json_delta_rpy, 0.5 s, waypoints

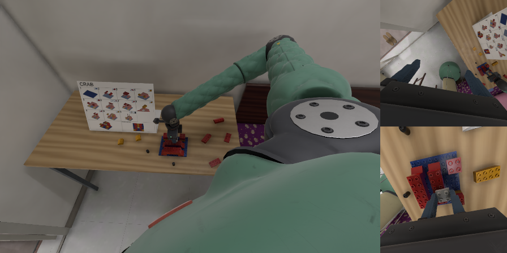R 524 -269 794, 0 -1 -100, 76 -65 0, 31. L 733 323 1314, 0 0 -100, 0 -100 0, 110. Head -39 54. Camera 120 -46 1552, 44 -37 -82, -63 -78 1

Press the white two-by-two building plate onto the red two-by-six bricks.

{"right": {"position": {"x": -3.2, "y": 15.8, "z": -2.0}, "rotation": {"roll": 0.6, "pitch": 0.0, "yaw": -1.8}, "grip": 0.00}, "left": {"position": {"x": 0.0, "y": -0.5, "z": 0.3}}, "head": {"pan": 0.1, "tilt": 0.0}}
